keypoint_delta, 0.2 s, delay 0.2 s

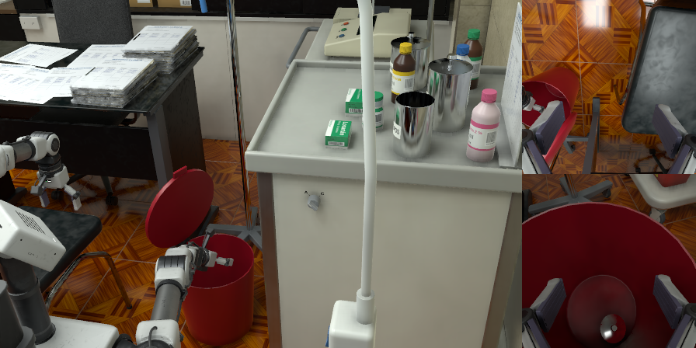R -236 1399 1666, 38 63 68, 88 -1 -48, 96. L -664 1007 1473, 0 100 0, -97 0 24, 96. Camera 1740, -3 53 85, 100 6 0

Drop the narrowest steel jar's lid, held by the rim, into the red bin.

R498486495499500500499500500 L500500500500500500500501500
